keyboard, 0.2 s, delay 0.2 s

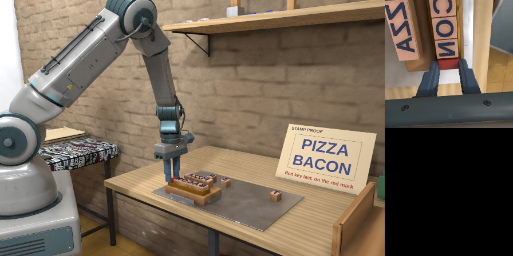R -75 377 1024, 1 100 -2, -64 -1 -77, 27. Base. Camera 433, 0 20 98, 100 2 0

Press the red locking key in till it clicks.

> r1 s1 z15
